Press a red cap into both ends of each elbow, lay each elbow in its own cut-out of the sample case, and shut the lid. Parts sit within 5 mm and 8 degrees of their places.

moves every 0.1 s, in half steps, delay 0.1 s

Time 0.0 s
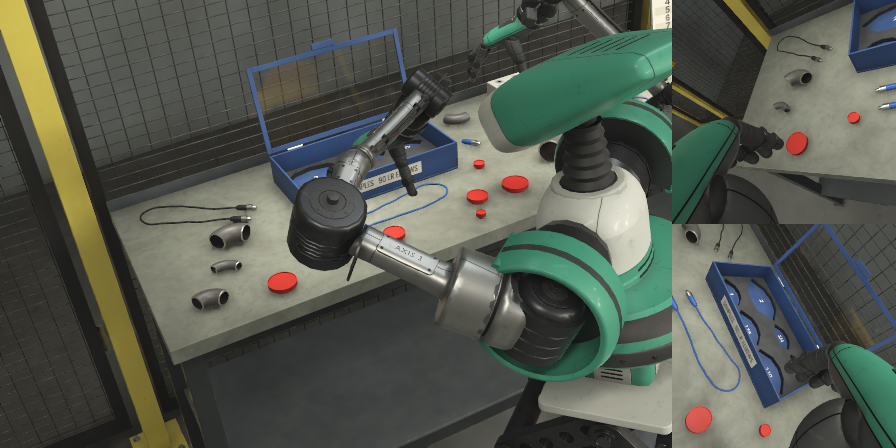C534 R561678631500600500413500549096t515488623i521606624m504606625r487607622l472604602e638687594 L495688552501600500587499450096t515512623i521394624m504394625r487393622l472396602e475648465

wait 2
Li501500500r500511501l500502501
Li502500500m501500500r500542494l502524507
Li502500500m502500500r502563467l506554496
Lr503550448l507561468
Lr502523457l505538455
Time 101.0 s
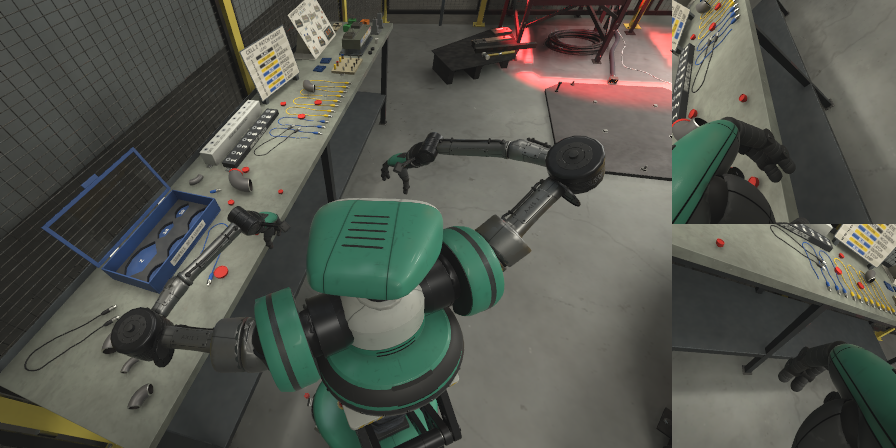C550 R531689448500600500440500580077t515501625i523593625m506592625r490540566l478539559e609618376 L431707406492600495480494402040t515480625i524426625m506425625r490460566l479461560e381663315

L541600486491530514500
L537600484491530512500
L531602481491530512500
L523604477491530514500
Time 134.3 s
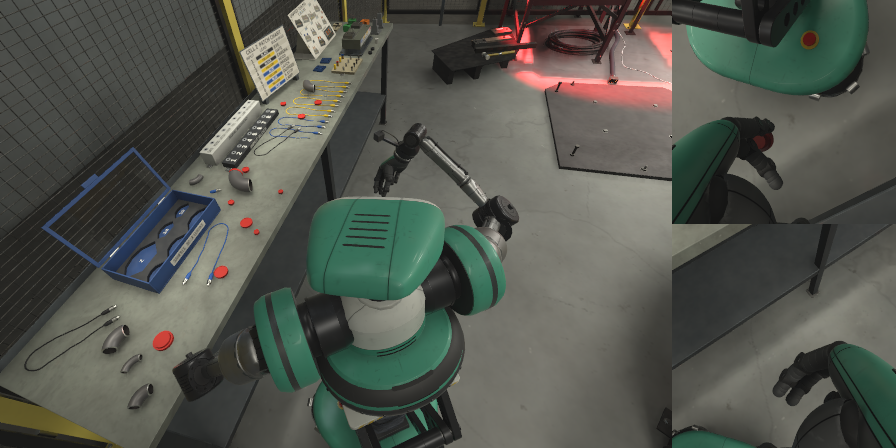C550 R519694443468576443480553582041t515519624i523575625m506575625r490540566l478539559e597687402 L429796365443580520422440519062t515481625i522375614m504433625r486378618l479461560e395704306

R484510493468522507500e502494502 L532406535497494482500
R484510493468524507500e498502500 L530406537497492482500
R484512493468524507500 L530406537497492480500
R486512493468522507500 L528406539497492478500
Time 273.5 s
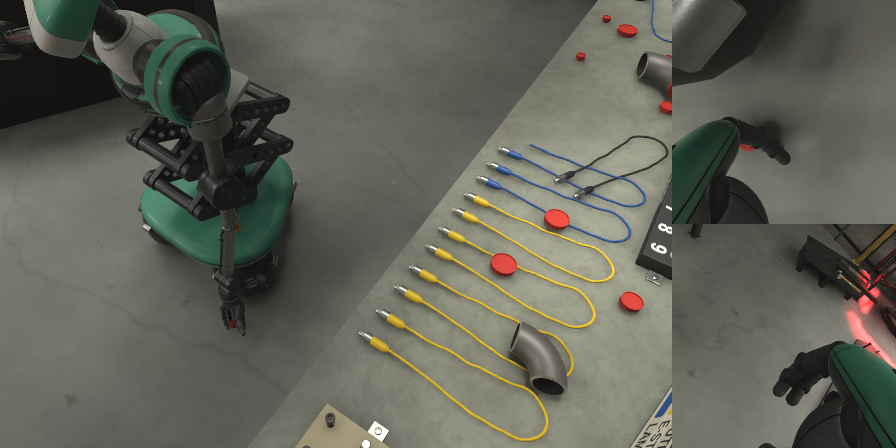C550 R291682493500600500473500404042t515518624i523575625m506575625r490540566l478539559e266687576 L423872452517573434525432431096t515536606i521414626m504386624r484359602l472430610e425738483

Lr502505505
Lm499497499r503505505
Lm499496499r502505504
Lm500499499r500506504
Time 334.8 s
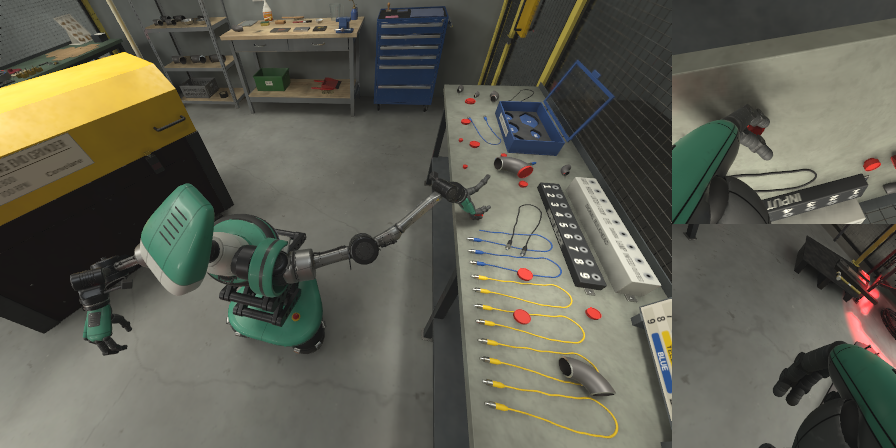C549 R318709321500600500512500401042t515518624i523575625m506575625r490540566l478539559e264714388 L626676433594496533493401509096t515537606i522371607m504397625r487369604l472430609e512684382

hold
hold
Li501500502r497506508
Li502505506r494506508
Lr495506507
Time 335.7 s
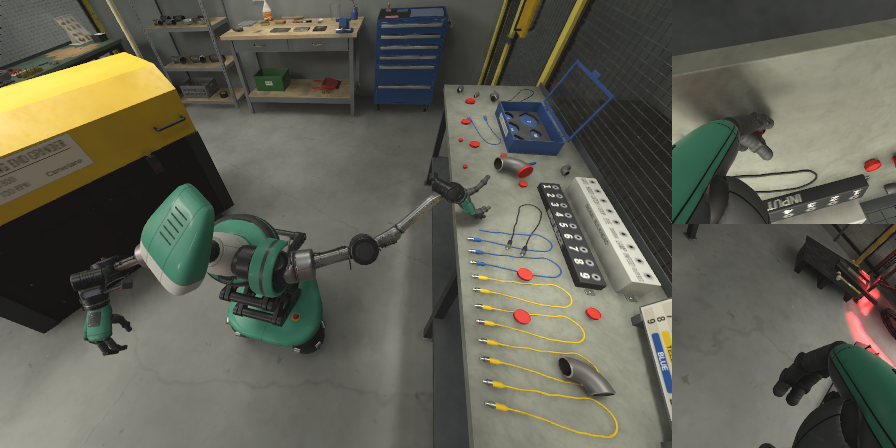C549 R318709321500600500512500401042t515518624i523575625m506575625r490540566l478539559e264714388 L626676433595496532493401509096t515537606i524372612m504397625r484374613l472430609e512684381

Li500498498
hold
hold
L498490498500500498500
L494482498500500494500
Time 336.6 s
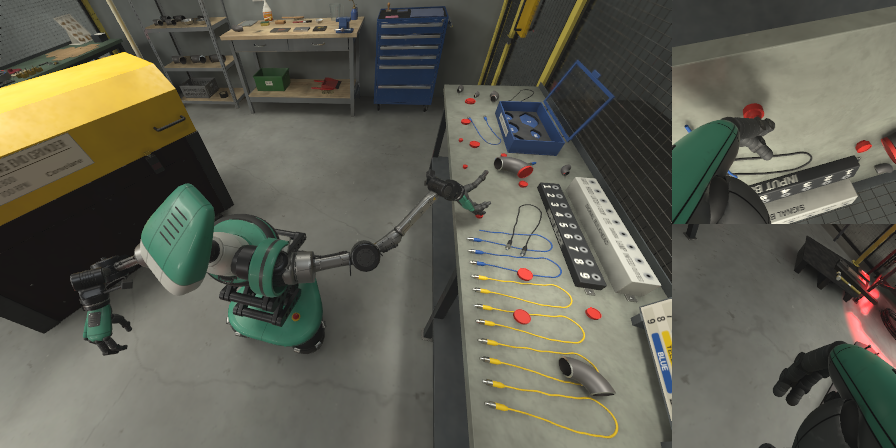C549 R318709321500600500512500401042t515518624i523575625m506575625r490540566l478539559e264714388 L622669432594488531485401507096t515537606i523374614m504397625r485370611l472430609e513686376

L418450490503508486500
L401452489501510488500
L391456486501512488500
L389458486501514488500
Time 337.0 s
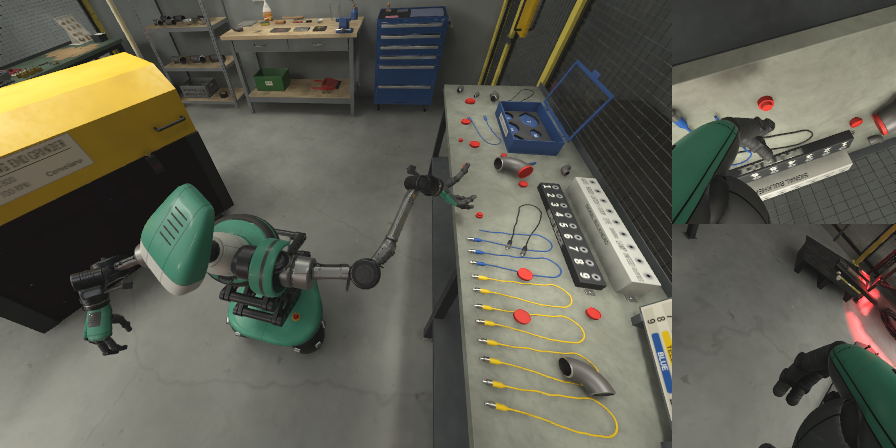C549 R318709321500600500512500401042t515518624i523575625m506575625r490540566l478539559e264714388 L604658429594477524475403507096t515537606i523374614m504397625r485370611l472430609e513688360

L391458486501514490500
L391456486501514490500
L391456486501512490500
L397458487501512490500
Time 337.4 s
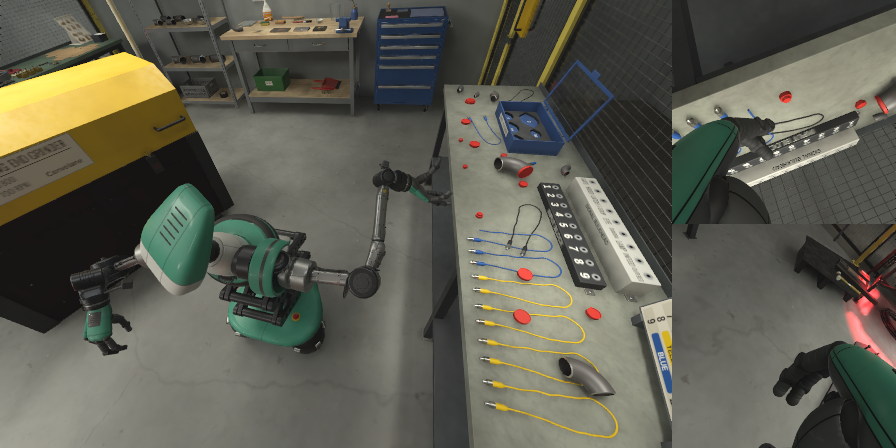C549 R318709321500600500512500401042t515518624i523575625m506575625r490540566l478539559e264714388 L577648425594469514467406510096t515537606i523374614m504397625r485370611l472430609e511687352

L421468488501510492500
L446478492502508494500
L474488496
hold
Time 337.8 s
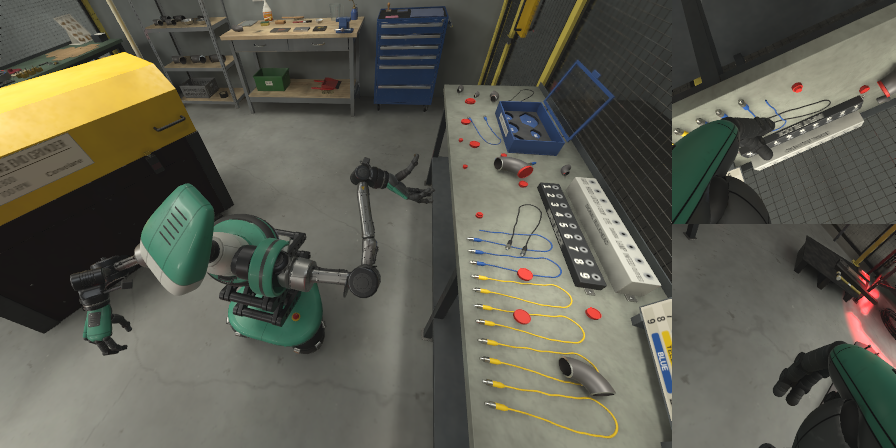C549 R318709321500600500512500401042t515518624i523575625m506575625r490540566l478539559e264714388 L564643423593465509464407511096t515537606i523374614m504397625r485370611l472430609e511687353

hold
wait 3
L500502500
L500504500504500502500
L500506500506500504500
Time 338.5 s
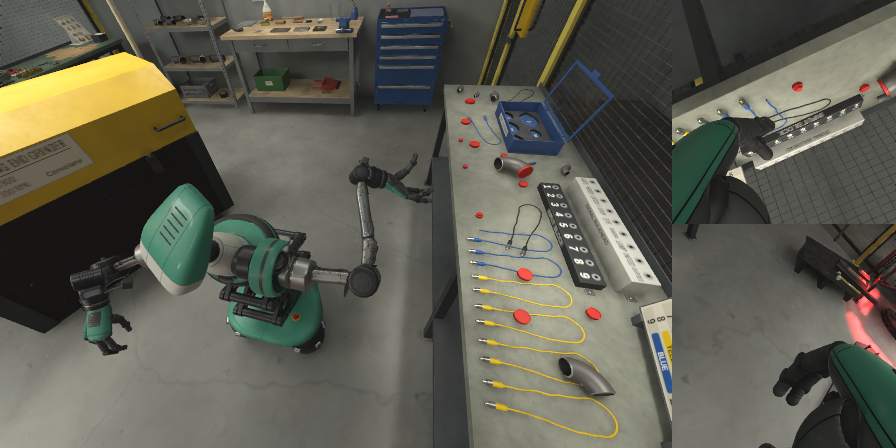C549 R318709321500600500512500401042t515518624i523575625m506575625r490540566l478539559e264714388 L564643423593465508464407511096t515537606i523374614m504397625r485370611l472430609e512687354

L498508498508502505500
L498512496508502507500
L498514496509500509500
L498516496511500509500
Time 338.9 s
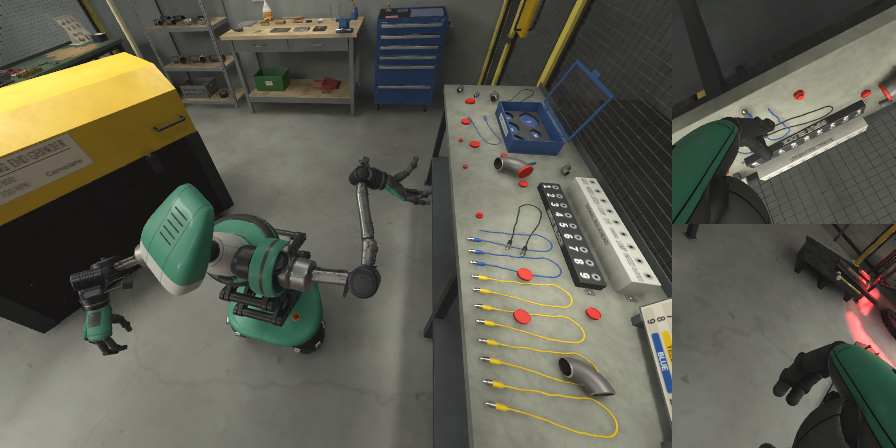C549 R318709321500600500512500401042t515518624i523575625m506575625r490540566l478539559e264714388 L564646422595468506468405506096t515537606i523374614m504397625r485370611l472430609e511687353

L498518494513502509500
L496520494515502511500
L495524492517502515500
L495526492519504517500
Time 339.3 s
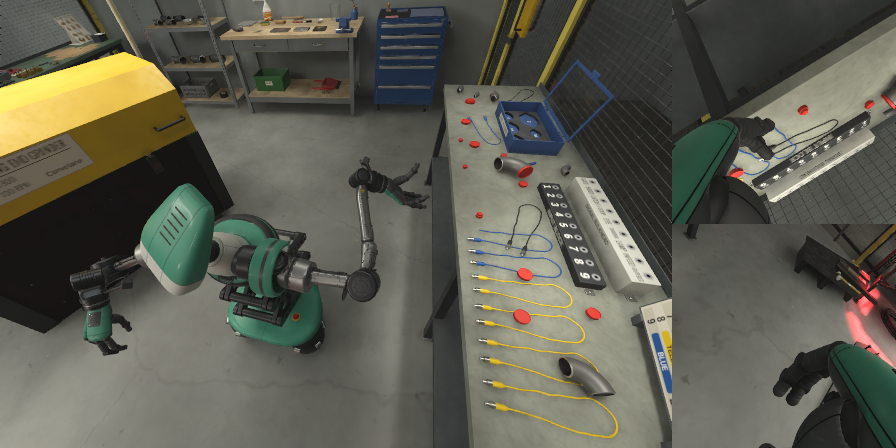C549 R318709321500600500512500401042t515518624i523575625m506575625r490540566l478539559e264714388 L563650421597475502475403495096t515537606i523374614m504397625r485370611l472430609e511687350

L493528489521506517500
L493532489521506517500
L491534487521508519500
L487538485522508524500
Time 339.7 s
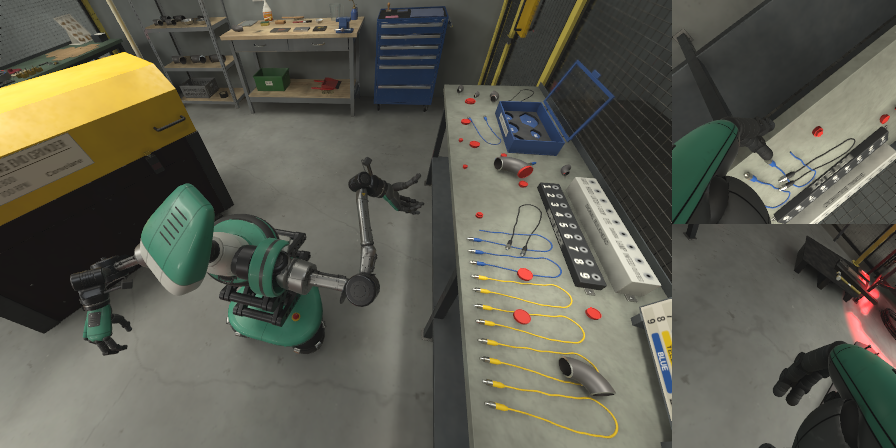C549 R318709321500600500512500401042t515518624i523575625m506575625r490540566l478539559e264714388 L562658418599488495488403481096t515537606i523374614m504397625r485370611l472430609e510688347

L485540483524510526500
L483544481524514526500e490498475
L479546479524516528500e490498473
L475548478524518530500e490498471
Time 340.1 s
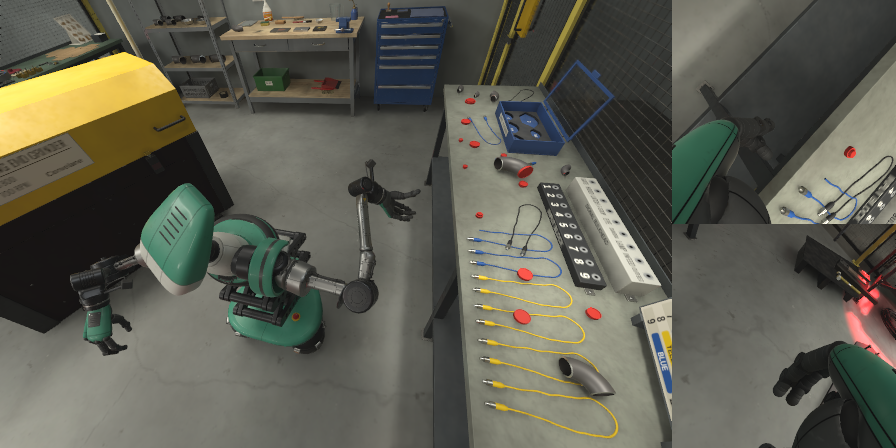C549 R318709321500600500512500401042t515518624i523575625m506575625r490540566l478539559e264714388 L558668414599508486503407464096t515537606i523374614m504397625r485370611l472430609e508688342

L472550476526520534500e488500473
L468552474526524536500e486500471
L464552471523526538500e486502473
L458554469521530538500e484502471
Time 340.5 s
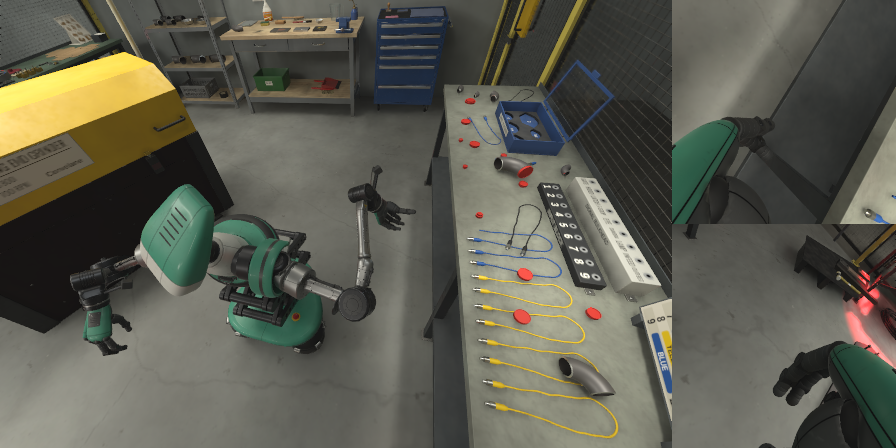C549 R318709321500600500512500401042t515518624i523575625m506575625r490540566l478539559e264714388 L551680408590536475517418445096t515537606i523374614m504397625r485370611l472430609e505688336

L452556467521532542500e482502471
L444556464519536545500e480502467
L434558463515536549500e480502471
L426560465508532553500e478502468
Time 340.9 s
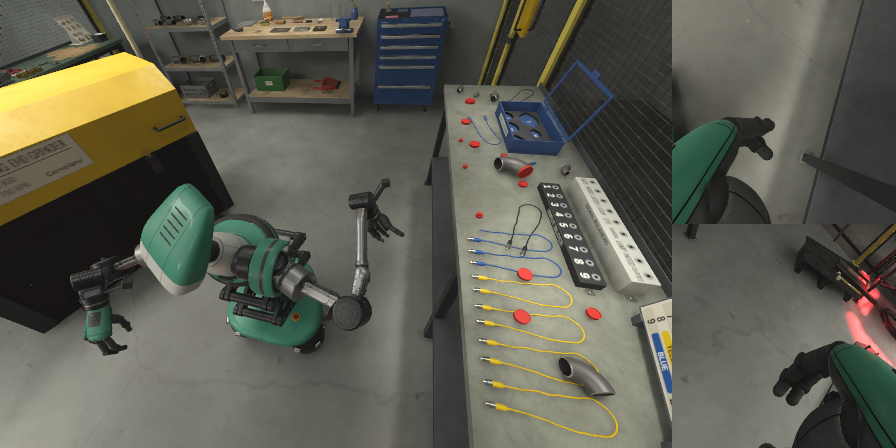C549 R318709321500600500512500401042t515518624i523575625m506575625r490540566l478539559e264714388 L537695399562568461525436428096t515537606i523374614m504397625r485370611l472430609e500688327

L422558471502524554500e478498470
L422554475496512558500e481494479
L421550481492498560500e485492483
L421544486492484564500e489490487
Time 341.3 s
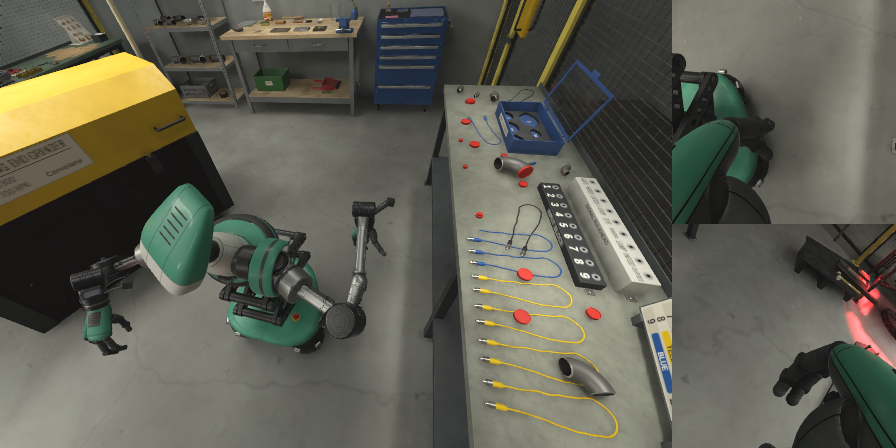C549 R318709321500600500512500401042t515518624i523575625m506575625r490540566l478539559e264714388 L518708393526586455542448426096t515537606i523374613m504397625r485370611l472430609e495687322

L420534490495474566500e491482491
L424522495501470566500e490476493
L426510497507470569500e492478495
L428496499513474571500e494480498
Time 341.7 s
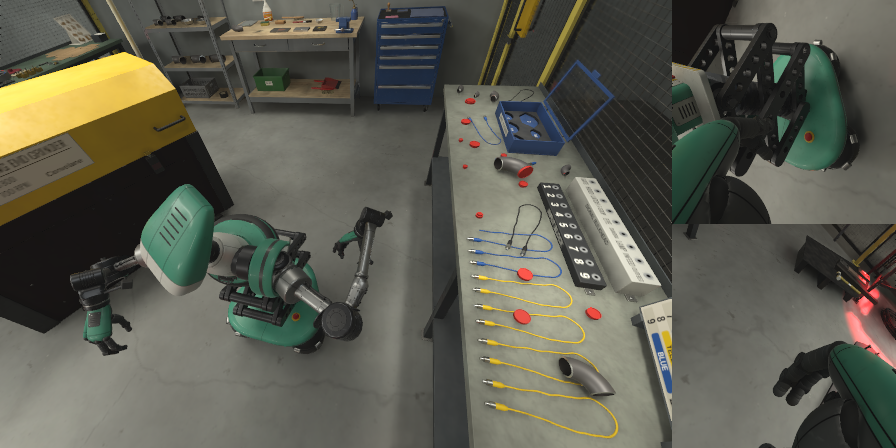C549 R318709321500600500512500401042t515518624i523575625m506575625r490540566l478539559e264714388 L502713392496590456572472437096t515537606i523374613m504397625r485370611l472430609e494684320

L434484501519480571500e492480495
L442472504523486570500e492478495
L453460509527494570500e492474495
L467448514533502570500e488474499
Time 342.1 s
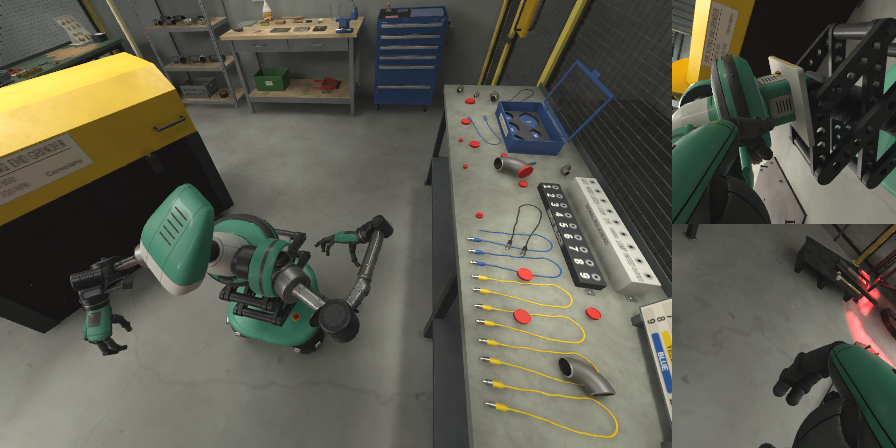C549 R318709321500600500512500401042t515518624i523575625m506575625r490540566l478539559e264714388 L487708392456583466582521447096t515537606i523374613m504397625r485370611l472430609e492680319

L483440519537510569500e490474499
L498434522540516565500e488472497
L516430523542524561500e490474499
L538432525544536559500e490468503
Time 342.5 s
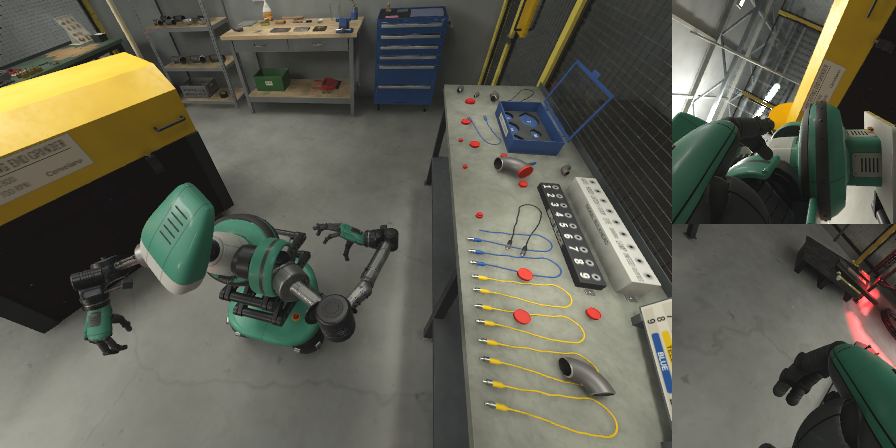C549 R318709321500600500512500401042t515518624i523575625m506575625r490540566l478539559e264714388 L483692398416553495550575456096t515537606i523374613m504397625r485370611l472430609e489673319

L564448525544548553500e489458507
L581496516540558533500e489446515
L577556495526558504500e490440523
L556598470511550479500e494444530
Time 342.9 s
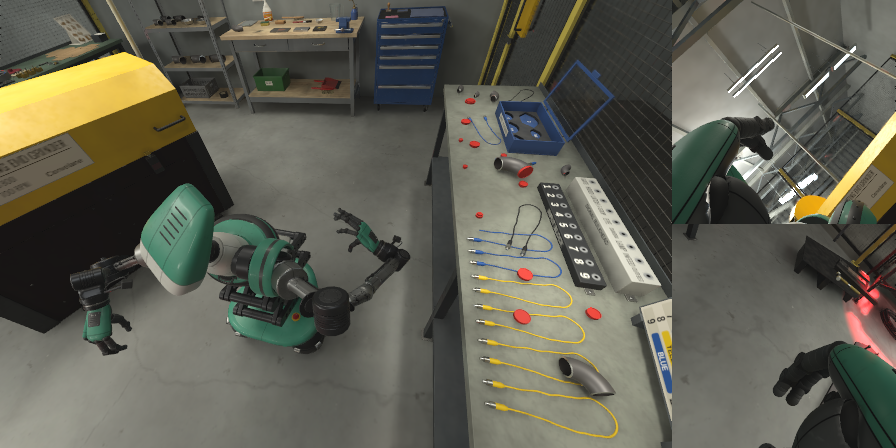C549 R318709321500600500512500401042t515518624i523575625m506575625r490540566l478539559e264714388 L496687402410527535515593467096t515537606i524373613m504397625r485370611l472430609e488666321

L538610446500540466500e495442538
L525604428493530459500e497442544
L518592413491522455500e499446550
L511574399489516451500e500448556
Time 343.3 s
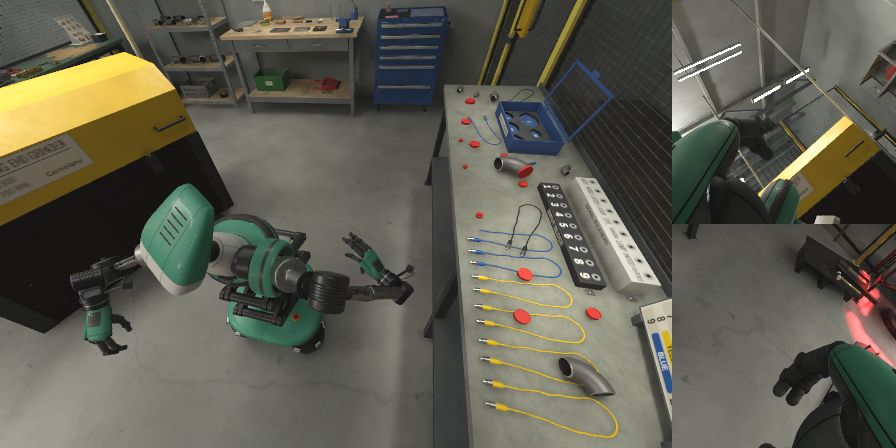C549 R318709321500600500512500401042t515518624i523575625m506575625r490540566l478539559e264714388 L504710391432545558527589462096t515537606i524373613m504397625r485370611l472430609e487654328

L504554390489508449500e498454558
L493532393492492447500e498460554
L481516404500470446500e499472542
L468508416510450449500e498480530
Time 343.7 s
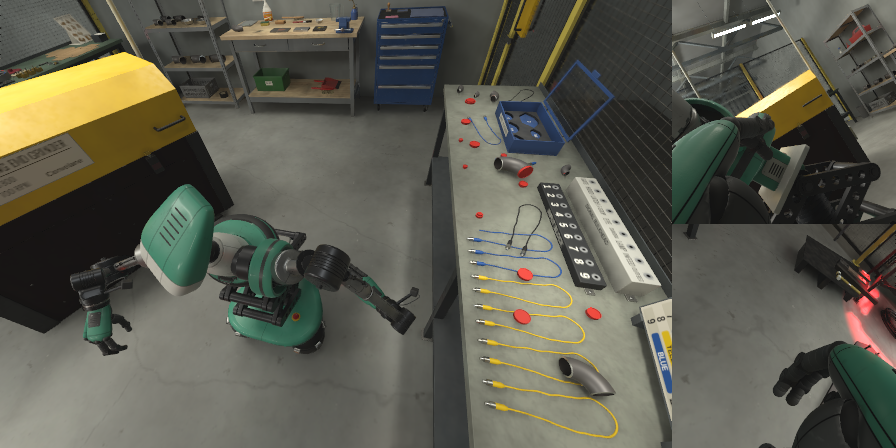C549 R318709321500600500512500401042t515518624i523575625m506575625r490540566l478539559e264714388 L505721369455569557556571458096t515537606i524373613m504397625r485370611l472430609e487645339

L454504417517436457500e497486520
L440496406520428471500e497488520
L427484395519428489500e498486524
L416466386518434505500e500484532
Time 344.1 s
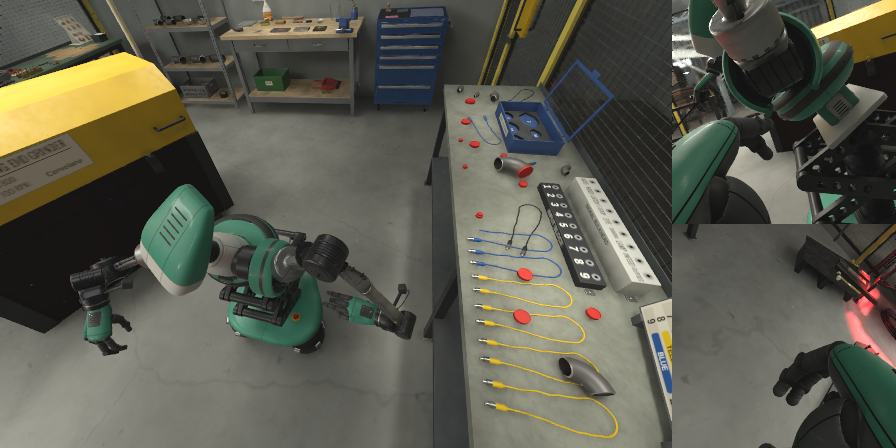C549 R318709321500600500512500401042t515518624i523575625m506575625r490540566l478539559e264714388 L492720346449574545584554505096t515537606i524373613m504397625r485370611l472430609e486640345

L412442386521442519500e499484540
L411420390522450532500e501486542
L415404396523456542500e503488544
L419394398525460550500e509492549
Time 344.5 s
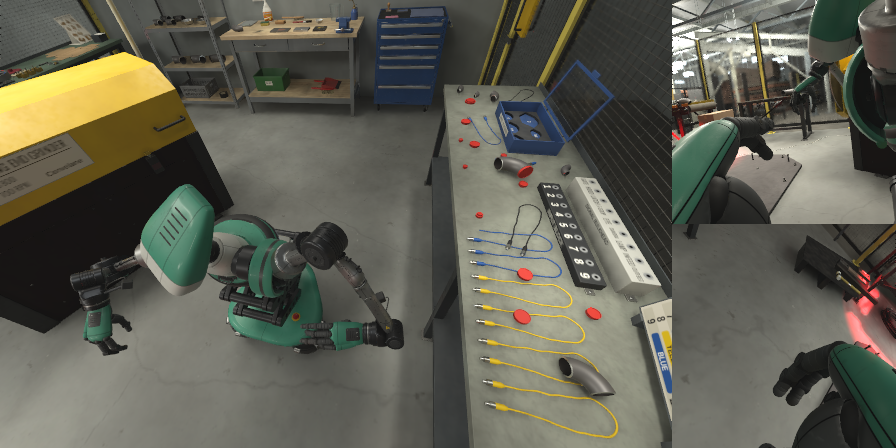C549 R318709321500600500512500401042t515518624i523575625m506575625r490540566l478539559e264714388 L474707325427558535568562539096t515537606i524373613m504397625r485370611l472430609e485637351

L418410388519458549500e523508548
L420458380510456535500e538526537
L432510385501458514500e545540521
L441538396496460500500e545546509
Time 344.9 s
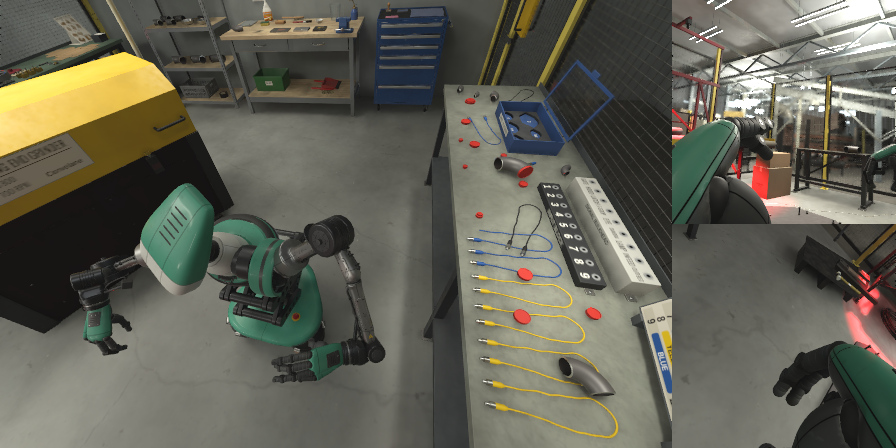C549 R318709321500600500512500401042t515518624i523575625m506575625r490540566l478539559e264714388 L455694298406532514534571562096t515537606i524373613m504397625r485370611l472430609e492641361

L444544404496460494500e540546507
L444540412499462490500e536544504
L445536420501466488500e534544500
L447530428503470486500e532544500
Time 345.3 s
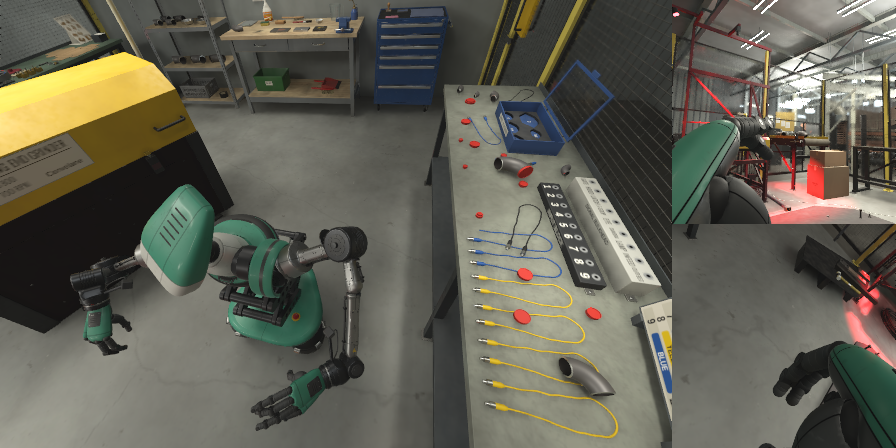C549 R318709321500600500512500401042t515518624i523575625m506575625r490540566l478539559e264714387 L444701280407537493523570567096t515537606i524373613m504397625r485370611l472430609e498649361

L448528436505472486500e528546498
L450526444507474486500e524546496
L449522452509478485500e522546494
L451516460511480483500e521546491
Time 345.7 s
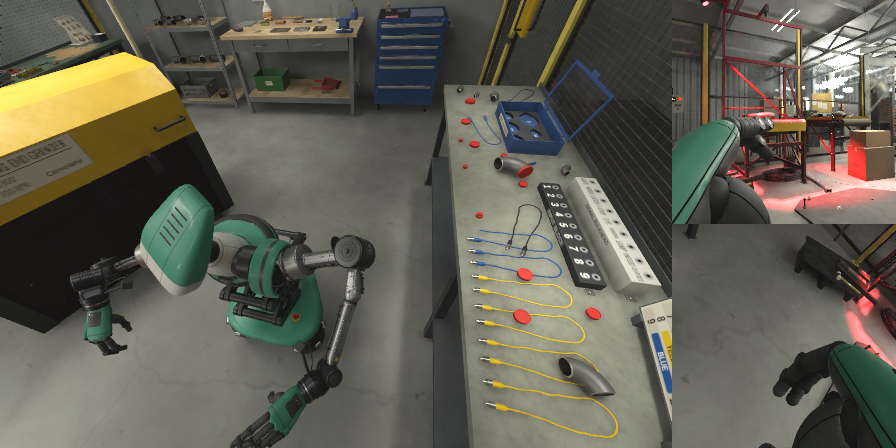C549 R318709321500600500512500401042t515518624i523575625m506575625r490540566l478539559e264714388 L433707267414547479518566573096t515537606i524373613m504397625r485370611l472430609e504659359

L450514470511484483500e519546489
L453514479511486483500e515546487
L455512487511488483500e511544485
L456508493511492481500e511544485
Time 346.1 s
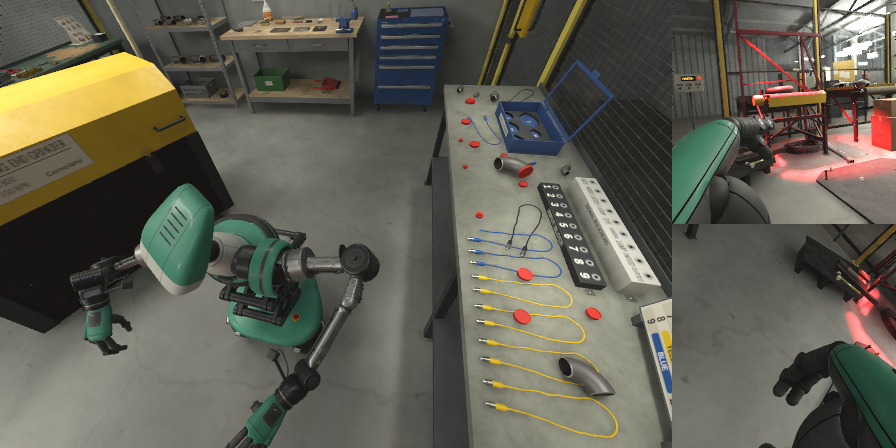C549 R318709321500600500512500401042t515518624i523575625m506575625r490540566l478539559e264714388 L423711261423559475518557580096t515537606i524373613m504397625r485370611l472430609e508668357

L458504501511496481500
L461504507511496481500e507542482
L465502514511498481500e505540482
L469498518511500479500e501534480
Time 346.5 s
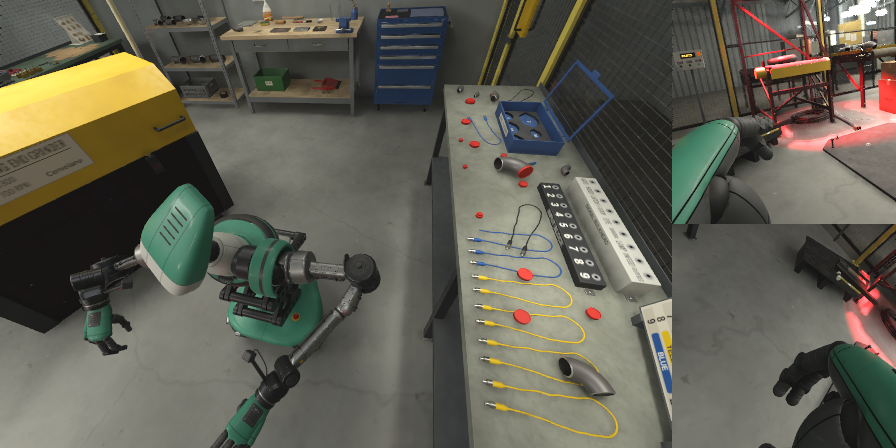C549 R318709321500600500512500401042t515518624i523575625m506575625r490540566l478539559e264714388 L413713262435573479524546586096t515537606i524373613m504397625r485370611l472430609e510679352

L472498524509502479500e499534480
L476500526509504479500e499534480
L480496529509506481500e497530480
L484496531507506480500
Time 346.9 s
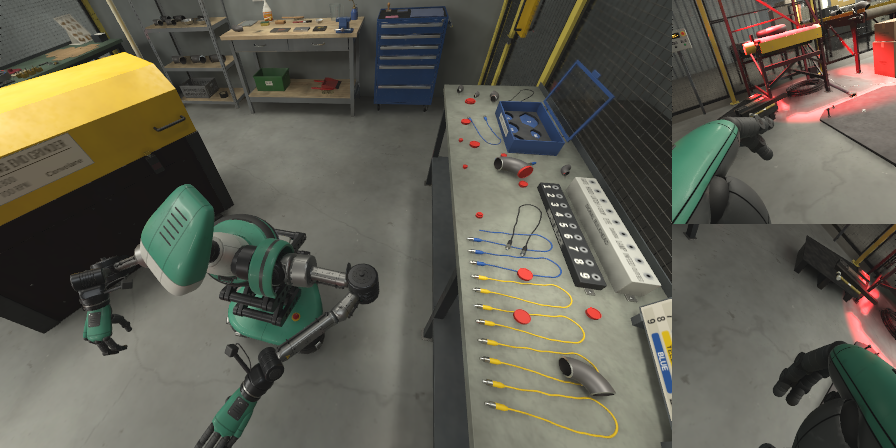C549 R318709321500600500512500401042t515518624i523575625m506575625r490540566l478539559e264714388 L409713267445583486532536588096t515537606i524372612m504397625r485370611l472430609e510684349

L486494533506506478500
L490496535508506478500
L494496534507506480500
L496494534505506480500
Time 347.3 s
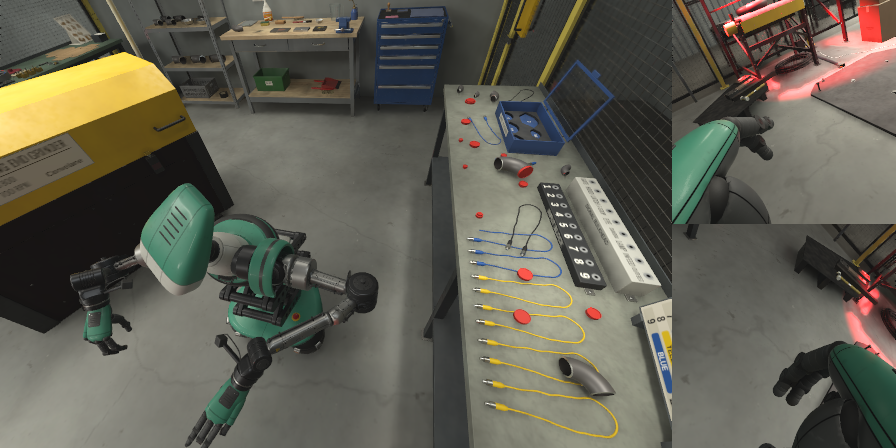C549 R318709321500600500512500401042t515518624i523575625m506575625r490540566l478539559e264714388 L407712275460591493541525587096t515537606i524372612m504397625r485370611l472430609e509691344

L498494534503508480500
L502494534503508480500
L504494532503508482500
L506494530503506482500
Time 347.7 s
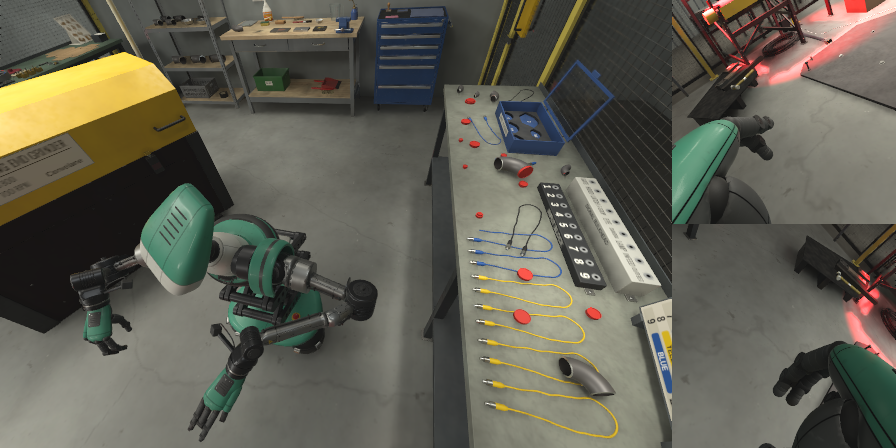C549 R318709321500600500512500401042t515518624i523575625m506575625r490540566l478539559e264714388 L407712282472596496548518586096t515537606i524372612m504397625r485370611l472430609e507694341

L508494529503506484500e489520481
L508494527503506484500e487518479
L508496525503506484500e491518481
L508494523501506486500e491512485
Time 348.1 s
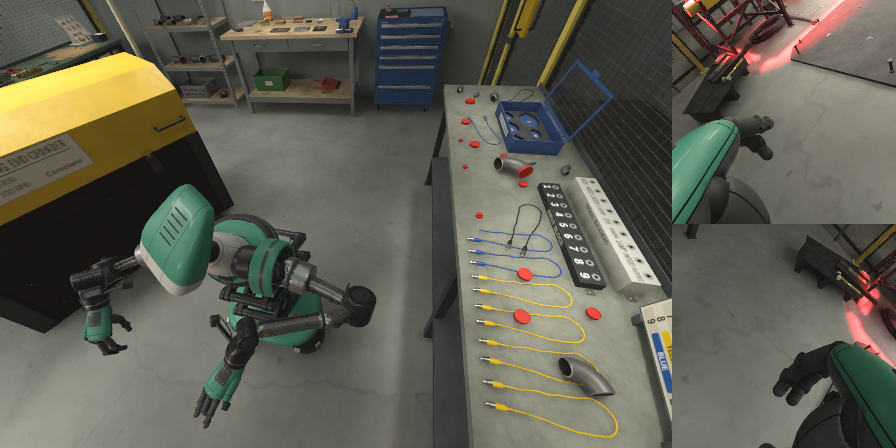C549 R318709321500600500512500401042t515518624i523575625m506575625r490540566l478539559e264714388 L410711288483599499554510584096t515537606i524372612m504397625r485370611l472430609e506697337

L511496521501506488500e493512489
L509494519501504488500e493508487
L509496519501504488500e493508487
L507496517501504490500e495506490
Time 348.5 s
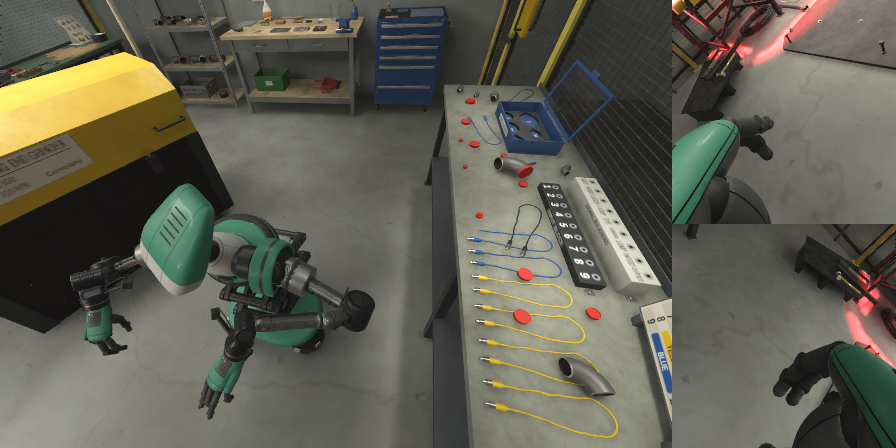C549 R318709321500600500512500401042t515518624i523575625m506575625r490540566l478539559e264714388 L412710292492600499557505582096t515537606i524372612m504397625r485370611l472430609e504699335

L507498515501504492500e495506492
L507496511500502494500e493506491
L507496509500502494500
L506498506
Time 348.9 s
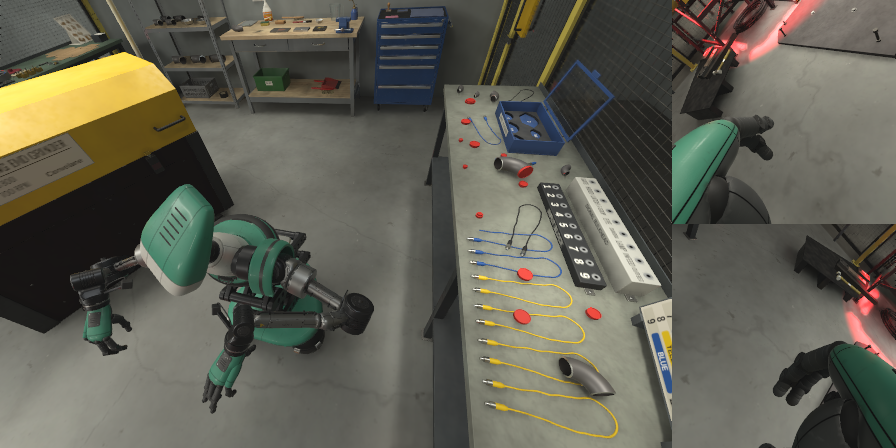C549 R318709321500600500512500401042t515518624i523575625m506575625r490540566l478539559e264714388 L414709295498600500560501580096t515537606i524372612m504397625r485370611l472430609e503701333

L504498504500502496500
hold
L500498502
hold
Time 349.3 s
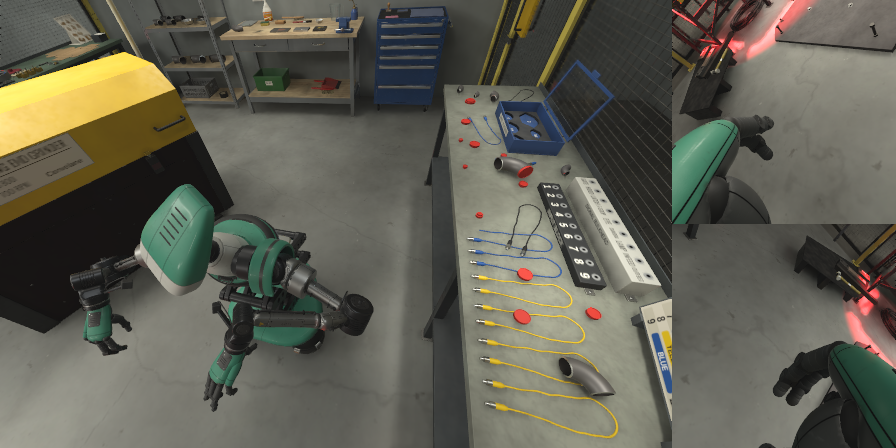C549 R318709321500600500512500401042t515518624i523575625m506575625r490540566l478539559e264714388 L414709296500600500560500580096t515537606i524372612m504397625r485370611l472430609e503701332

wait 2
R500496500 L500496500
R500488502e500484506 L500488502e498494502
R502476504498500500500e501468516 L502476502e500482506
R502462504e502454522 L502464504498500502500e499466510
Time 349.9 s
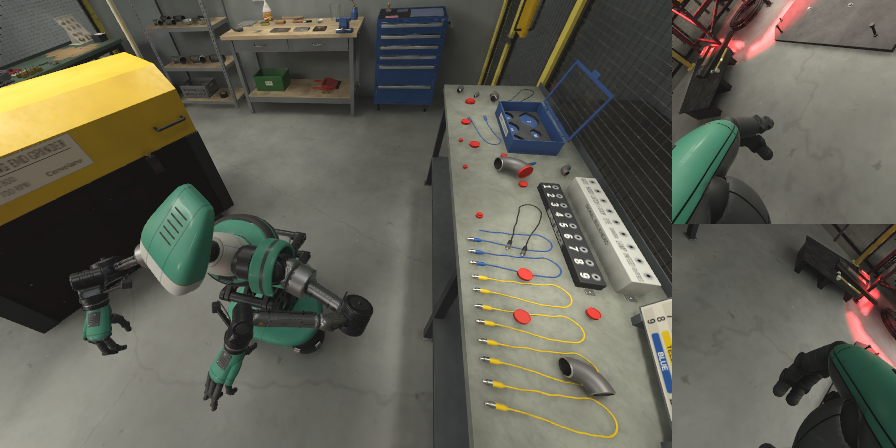C549 R318707321500600500512500401042t515518624i523575625m506575625r490540566l478539559e264711389 L414707296500600500560500580096t515537606i524372612m504397625r485370611l472430609e502699332

R502456504e505448520 L500456504e499460512
R500450502e505442518 L500450502498500500500e495454510
R500444500e507440513 L500444500e492454503
R502446500498500500500e507442513 L500448500e494454506
